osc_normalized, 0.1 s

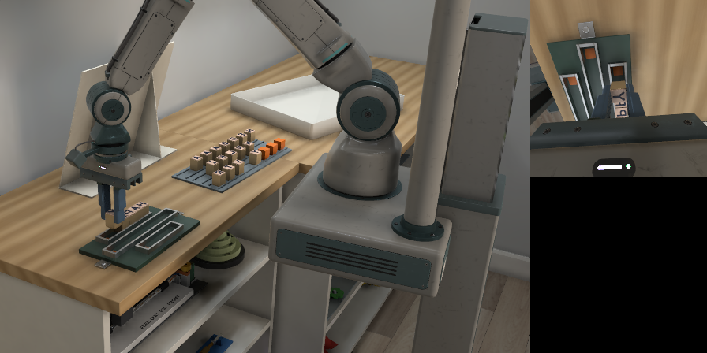R 493 200 858, -1 0 -100, 99 -13 -1, 21. Base. Camera -176 1294 1505, 29 -87 -40, -94 -34 5

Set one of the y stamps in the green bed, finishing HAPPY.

[-0.003, -0.005, -0.034, 0.000, 0.000, 0.000, 0.77, 0.000, 0.000, 0.000]
